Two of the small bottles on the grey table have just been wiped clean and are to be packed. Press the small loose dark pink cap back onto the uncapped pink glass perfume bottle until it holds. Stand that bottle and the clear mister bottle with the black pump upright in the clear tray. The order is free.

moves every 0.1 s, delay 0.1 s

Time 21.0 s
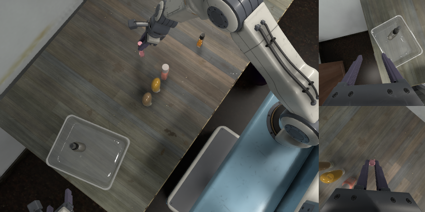C580 R483744353462593501504500600016e537624324 L424723219471590531572500569060e478601198

R490460474500488500500
R484461458500486500500
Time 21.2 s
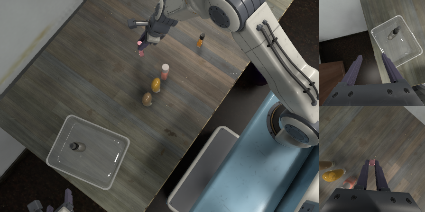C580 R483739351462593500499500600016e538619321 L424723219471590531572500569060e478601198

R479470444500486500500
R476480436500486500500
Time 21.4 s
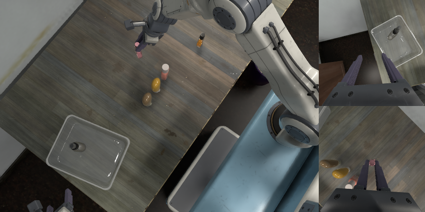C580 R481734346462593498493500600016e538616319 L424723219471590531572500569060e478601198

R475490432500487500500
R475495431499488500500
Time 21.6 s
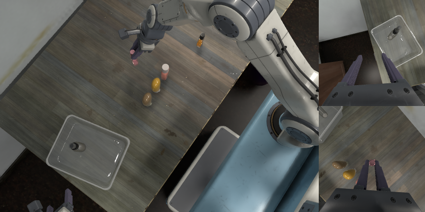C580 R476730334463593494483499599016e535612310 L424723219471590531572500569060e478601198

R475498430499488500500
R474499430499488500500
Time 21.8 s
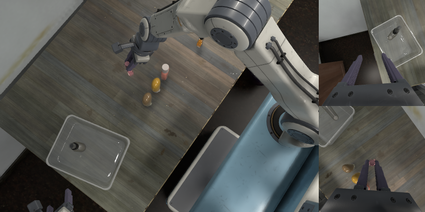C580 R473729325463593492478500598016e534611307 L424723219471590531572500569060e478601198

R474499430500487500500
R474499430500487500500
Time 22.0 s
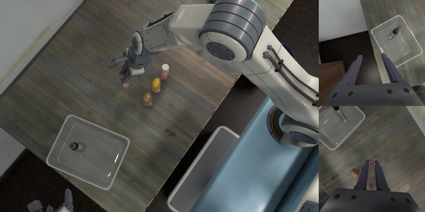C580 R468729311464593489470500596016e529611298 L424723219471590531572500569060e478601198

R474499430500488501500
R474499430499488501500
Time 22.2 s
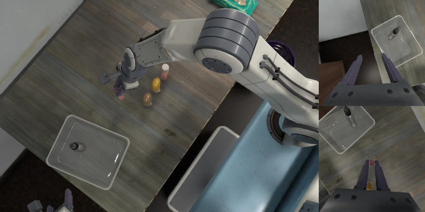C580 R463729300465593487463500593016e527611292 L424723219471590531572500569060e478601198

R474499430499488501500
R474499431499488500500
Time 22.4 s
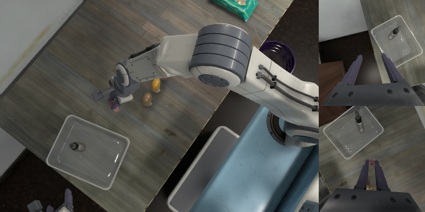C580 R459729288466593484457500590016e524612287 L424723219471590531572500569060e478601198

R474502431500488500500
R475507431500488500500
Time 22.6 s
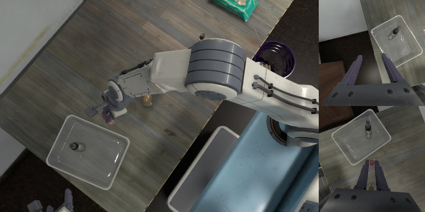C580 R455729277467593481451500587016e522614281 L424723219471590531572500569060e478601198

R476518435500486500500
R479528441499485500500
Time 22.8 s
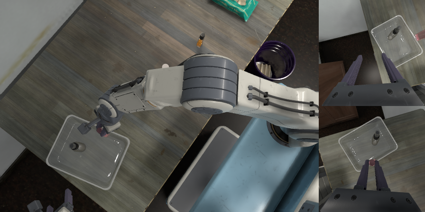C580 R452730269468593480447500585016e521616278 L424723219471590531572500569060e478601198

R485536457499486500500
R491537472499488501500
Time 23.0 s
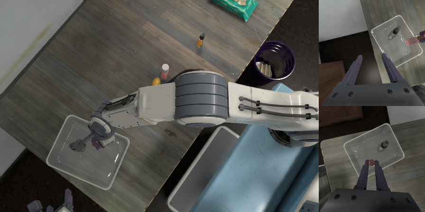C580 R448734259470593478440500580016e517621273 L424723219471590531572500569060e478601198

R496527487500492501500
R498515495
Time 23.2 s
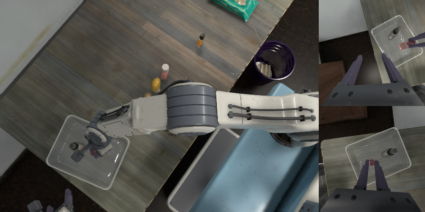C580 R446741252472593474433501574016e513629270 L424723219471590531572500569060e478601198

hold
hold
